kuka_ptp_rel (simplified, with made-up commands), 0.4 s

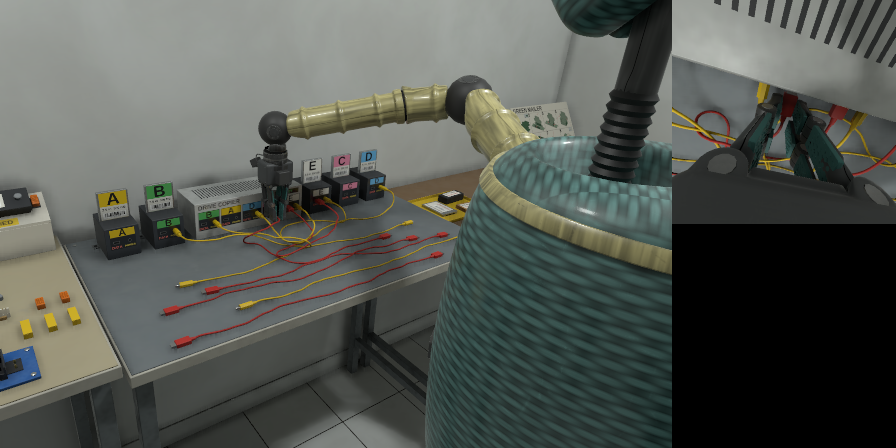R joints 116 63 53 93 -79 -77 54, 759 -507 56, 0 -1 -100, -49 -87 0, 16. Torso joints 566. Base. Camera 113 577 598, 36 -84 -41, -91 -42 6

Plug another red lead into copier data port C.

PTP_REL {A1 -0.19, A2 -0.45, A3 -0.06, A4 -1.17, A5 0.38, A6 0.09, A7 -0.81}
GRIP(0.0)
